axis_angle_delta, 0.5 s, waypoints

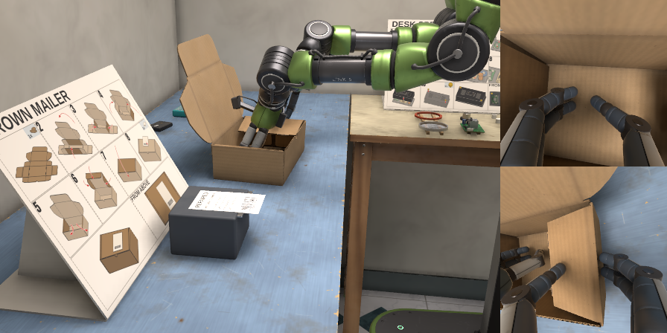R 513 -89 876, 38 18 -91, -16 -95 -26, 48, tips 0 -34 145, 12 31 146, -12 31 146. L 566 53 823, 36 6 -93, -18 -97 -14, 19, tips 0 19 146, 12 -17 147, -12 -18 147. Base. Camera 432 1221 1252, 10 -93 -35, -99 -11 -1

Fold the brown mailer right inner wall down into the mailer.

right position: -1.2 -0.1 -2.4; rotation: -1.00 -0.09 -0.04 18.9; gripper: 0.0; thumb: 0.0 2.9 -0.8; index: 0.0 -2.9 -0.8; middle: 0.0 -2.9 -0.8
left position: -0.3 -0.1 -1.2; rotation: 0.69 0.73 -0.03 0.9; gripper: 4.2; thumb: 0.0 2.3 0.5; index: 0.0 0.0 0.0; middle: 0.0 0.0 0.0
base: 0.0 0.0 0.0
